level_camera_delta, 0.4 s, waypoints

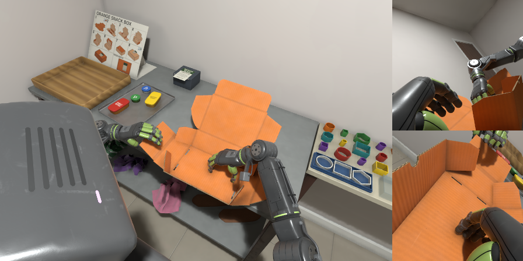R 137 707 477, -1 100 1, -87 -1 49, 73, tips 15 3 125, 21 90 125, 3 91 126, -12 91 121, -27 91 109. L -126 642 553, 83 53 -16, -52 85 11, 55, tips 16 -11 124, 21 -80 125, 4 -81 125, -12 -81 122, -28 -83 109. Base. Camera 1564, 4 70 71, 100 -6 0

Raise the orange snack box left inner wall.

R500518497498499500499t498504500i500500500m500507502r500500500l500502500 L559449495500516501496t499496500i500500500m500499500r500500500l500499500 B500500500
